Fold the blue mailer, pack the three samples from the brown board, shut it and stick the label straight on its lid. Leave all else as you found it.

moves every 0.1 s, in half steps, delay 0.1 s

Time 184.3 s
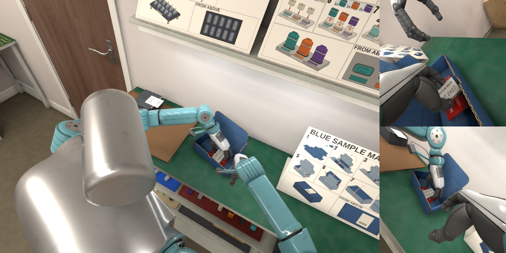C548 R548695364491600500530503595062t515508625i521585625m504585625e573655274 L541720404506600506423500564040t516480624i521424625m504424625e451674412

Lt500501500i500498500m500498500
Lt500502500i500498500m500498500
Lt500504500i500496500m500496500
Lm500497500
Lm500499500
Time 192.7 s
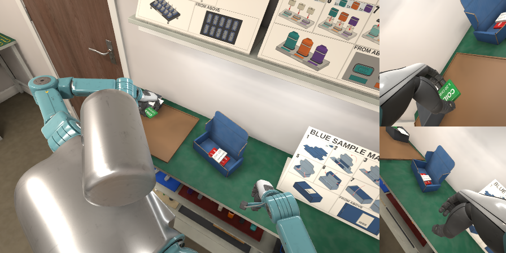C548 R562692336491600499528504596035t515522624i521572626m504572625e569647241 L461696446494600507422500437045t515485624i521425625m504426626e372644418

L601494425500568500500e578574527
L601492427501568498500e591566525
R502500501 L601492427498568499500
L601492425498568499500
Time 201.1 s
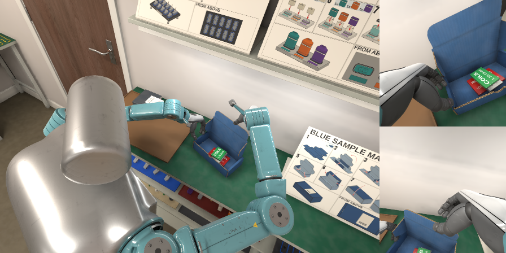C548 R555668411464587535574503568025t515527624i521566626m504567625e556648307 L517709424521595477435496424035t515479624i521430625m504428625e421684427

hold
Li500497501
hold
Li500496501
Lt499499501i499495501
R503500503
hold
Li499495501
R503502503 L496528499
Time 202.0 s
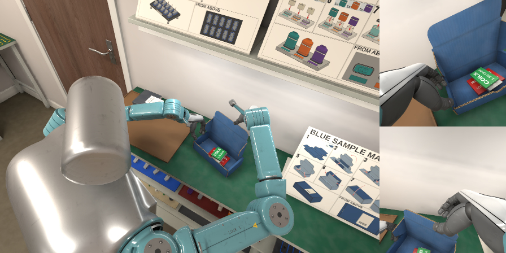C548 R555668411464587535574503568025t515527624i521566626m504567625e556648307 L517709424521595476435495425034t515478625i521429625m504428625e421684427

Li500494501
L496528499499498504500
R501504502t500503500i500496500m500497500
R501522502503500497500t500506500i500494500m500495500 Lt499501500
R500542500508500494500i500493500m500495500
R498546499509500492500t500505500i500493500m500495500 Li499494501
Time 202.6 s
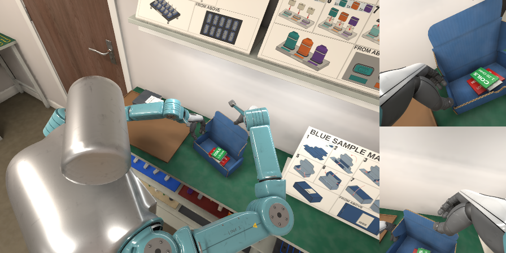C548 R555670411465587535574502568020t515529624i521563626m504565625e556649307 L517709424521595476435495424034t515477625i521429625m504428625e421684427

R499538498509500490500t500504500i500493500m500495500
R497526497512500487500t500504500i500493499m500495500 Lt499501500i499493502
R497514497512500487500t500504500i500493499m500495500
R498508499510500488500t500505500m500495500 Lt499502500
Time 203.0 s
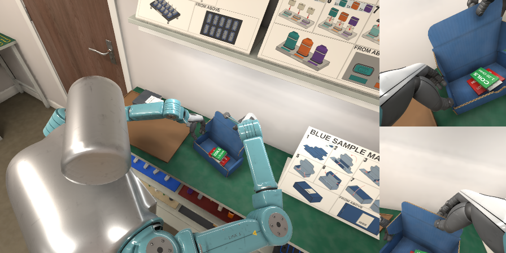C548 R554678410473586543573489567005t515535624i521554626m504558625e556657301 L517709424521595476435496424034t515478624i521429625m504428625e421684427

R498504499509500490500t500505500i500498500m500495500 Li499492501
R492506493515500486500t500501500m500497500
R485510487524500476500t501513495i499490496m500497498e499530462 Li499491501
R485516487536500463500t503525489i498480491m500494496e490556455
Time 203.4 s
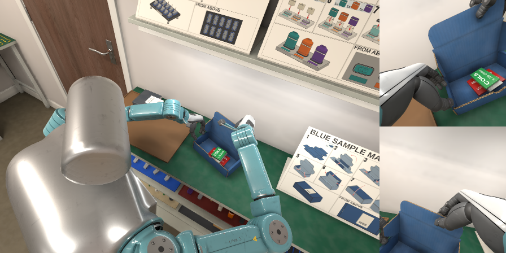C548 R553678409482584552571475565001t515538625i521554626m504553626e556661296 L517709424522595477435496424034t515478624i521430625m504428625e421684427

R488524490545500453500t504533482i498474486m501490494 Li499491501
R492534493546500451500m501491495
R493542496543500454500t502531483i496473485m501491495 Li499491501
R494550498537500459500t502531483i497473487 Li500491501
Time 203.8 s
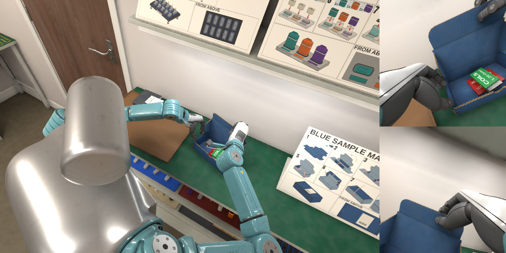C548 R551680407505568573559439553000t517542623i521554626m505552624e552675289 L517709424522595477435496424034t515477624i521429625m504428625e421684427

R494558498532500463500e419596478
R496560499522502473500
R498556501514502481500 Lt499504500
R501546504505500491500
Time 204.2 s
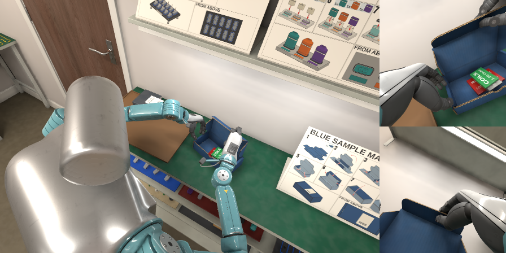C548 R550684406520544588538414534000t517545622i522556627m506556625e537693284 L517709424522595477435496424034t515477624i521428625m504428625e421684427

R505528506498500499500t502522489i498478490m499489495 Lt499504501
R506504508488500513500t501509497i499493498m499496499 Lt499504501
R507488510479500523500t501501499i501502500m500499500
R510476509473500528500t502501499i501503500m501501500
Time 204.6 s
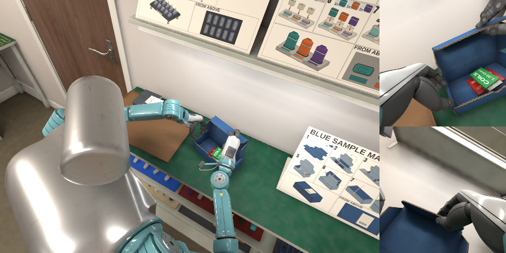C548 R550686406522542588537413532000t515542623i520554627m506556625e534696284 L517709424522595477435496424034t515477624i521428625m504428625e421684427

R506472508466502532500t501500499i501503500m501502500 Lt499504501
R503472505456504537500t501499500i500503500m501503500e573400530 Lt499504501
R499470502450504542500t500494500i500506499m500506500e564394538 Li499490502
R495466496448504543500t499485501i499511499m499511500e549398546 Lt499504501
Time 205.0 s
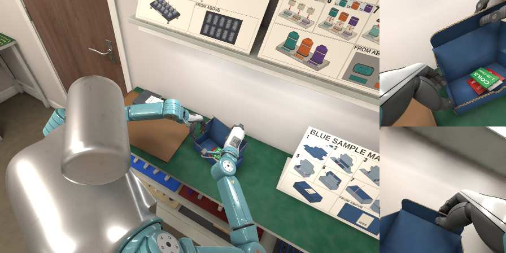C548 R550681406511565575555433550002t517541623i522558627m507558626e548679288 L517709424521595477435496424035t515478624i521428625m504428625e421684427

R492462493446504542500t498479501i499514499m498515500
R491460495446502542500t499479501i500516499m498516500
R497468516451500540500t499487501
R507484548458500536500m499505500
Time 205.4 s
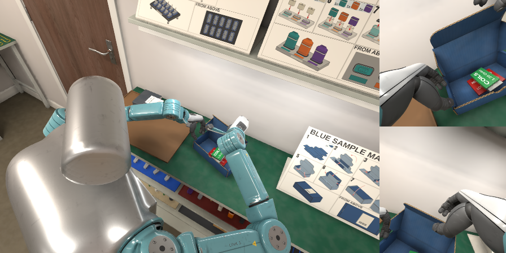C548 R548674404489588546571475565036t515522624i521572626m505574626e556660298 L517709424522595477435496424035t515478625i521429626m504428625e421684427

R515494571464500531500t500498500i500502500 Lt499505500
R515498569469500526500e460440594 Li500489501
R508498542483500516500e473458555
R506500516
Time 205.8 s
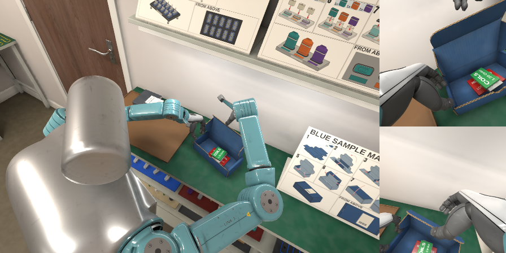C548 R549671414467592521573511568048t515516624i521579625m504579626e551647318 L517709424522595477435496424036t515479625i521429626m504428625e421684427

hold
Lt499503500
hold
hold
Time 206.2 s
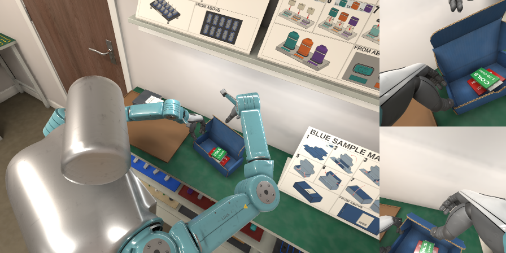C548 R549671416465592519573514567048t515516624i521578625m504579626e549645320 L517709424522595477435496424036t515480624i521429626m504428625e421684427

Li500488500
R503506503 Lt499502500
Lt499501501
Lt499500500i500495501
Lt500493499i500504500m500502499
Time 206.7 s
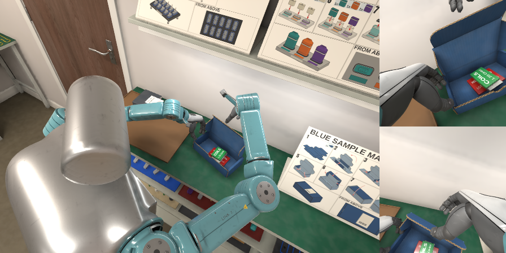C548 R549671416465592519573514567048t515516624i521578625m504579626e549645320 L517709424521595477435496424038t515479624i521426625m504428625e421684427

Lt501487497i500510499m500504499
L499526498t501484497i499511499m500505499
R505512504494500505500
R508526507488500513500 Lt499509502i499499501m500497501
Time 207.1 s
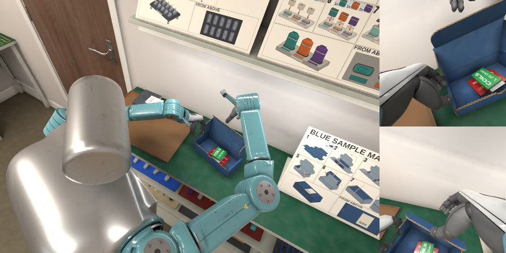C548 R550672416465592519573514567048t515516624i521578625m504579626e549645320 L517710425522595477436497424021t516467622i522430625m504432624e421684427

R508532509487500515500 Li500497501
R505524506
Lt499507501
Lt499507501i499498501m500499500
